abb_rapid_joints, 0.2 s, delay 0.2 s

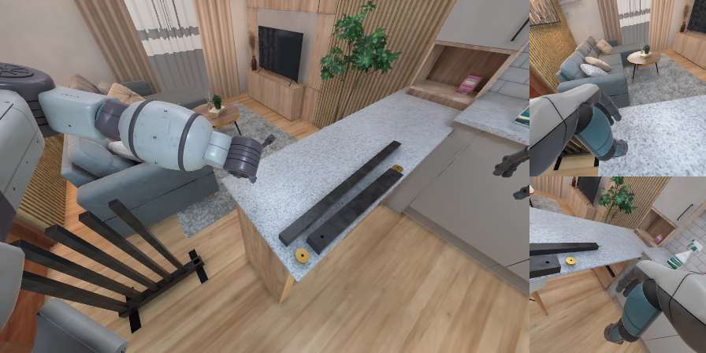R joints 90 70 -56 88 70 -62 17, 802 -549 1000, 0 0 -100, 100 0 0, 75, tips 22 10 153, 30 105 155, 6 106 155. L joints 122 56 -113 131 -134 95 -23, 627 255 913, 31 -16 -94, -34 -94 4, 44, tips 21 -26 153, 30 -90 155, 6 -90 154. Torso joints 437. Base. Head 20 46. Camera 212 28 1393, 65 24 -72, 34 -94 0
T_ROB_R: MoveAbsJ [90.4,69.8,-56.5,88.2,70.3,-61.9,16.8], vmax, fine, tool0;
T_ROB_R: g_MoveTo 74.7;
T_ROB_R: Set_thumb [21.5,10.3,153.2];
T_ROB_R: Set_index [29.9,105.1,154.8];
T_ROB_R: Set_middle [5.9,105.7,154.6];
T_ROB_L: MoveAbsJ [122.0,56.0,-113.2,131.4,-134.1,95.3,-23.3], vmax, fine, tool0;
T_ROB_L: g_MoveTo 44.0;
T_ROB_L: Set_thumb [20.7,-25.5,153.5];
T_ROB_L: Set_index [29.7,-90.0,154.9];
T_ROB_L: Set_middle [5.7,-89.9,154.5];
Set_torso [437.5];
Set_base [0.0,0.0,0.0];
Set_head [20.0,46.0];

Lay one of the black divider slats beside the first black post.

T_ROB_R: MoveAbsJ [90.3,69.7,-56.5,88.1,70.3,-61.9,16.8], vmax, fine, tool0;
T_ROB_R: g_MoveTo 74.5;
T_ROB_R: Set_thumb [21.4,11.1,153.3];
T_ROB_R: Set_middle [5.9,105.3,154.7];
T_ROB_L: MoveAbsJ [114.9,69.5,-113.8,134.2,-142.8,92.7,-14.8], vmax, fine, tool0;
T_ROB_L: g_MoveTo 44.2;
T_ROB_L: Set_thumb [20.9,-25.4,153.5];
T_ROB_L: Set_middle [5.7,-90.0,154.8];
Set_base [-0.1,0.0,0.0];
